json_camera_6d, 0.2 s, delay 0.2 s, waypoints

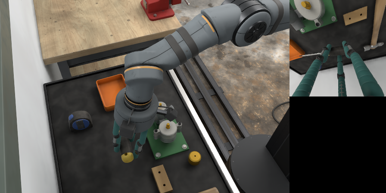R -46 139 821, -15 65 74, 68 61 -40, 47. Base. Camera 1775, -2 -62 -78
{"arm": {"position": [-0.046, 0.139, 0.821], "rotation": [0.717, -0.446, 0.537, 0.681, 0.611, -0.403], "gripper": 0.047}, "base": [0.000, 0.000, 0.000]}

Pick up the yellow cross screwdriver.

{"arm": {"position": [-0.047, 0.123, 0.801], "rotation": [0.723, -0.444, 0.530, 0.675, 0.618, -0.403], "gripper": 0.042}, "base": [0.000, 0.001, 0.000]}
